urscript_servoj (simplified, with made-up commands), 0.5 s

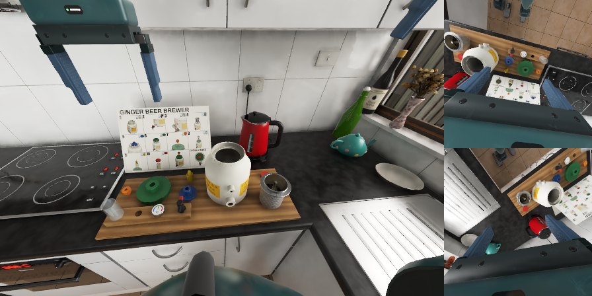R joints 6 131 30 90 143 -106 44, 325 -340 530, 16 17 -97, 34 92 21, 110. L joints 148 29 -116 90 -41 98 -127, 394 137 451, 0 0 -100, 0 100 0, 110. Torso joints 494. Base. Camera 115 -9 535, 79 -9 -61, -11 -99 0
right: servoj([0.0986, 2.2855, 0.5224, 1.5643, 2.4970, -1.8432, 0.7710])
right: rq_move(0)
left: servoj([2.5847, 0.5079, -2.0170, 1.5715, -0.7225, 1.7139, -2.2175])
left: rq_move(0)
set_torso([0.494])
set_base([0.000, 0.000, 0.0000])

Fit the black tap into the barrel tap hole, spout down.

right: servoj([0.4548, 2.0380, 0.1209, 1.6849, 2.4790, -1.7477, 0.8313])
left: servoj([2.5853, 0.5059, -2.0164, 1.5661, -0.7218, 1.7178, -2.2197])
set_torso([0.492])
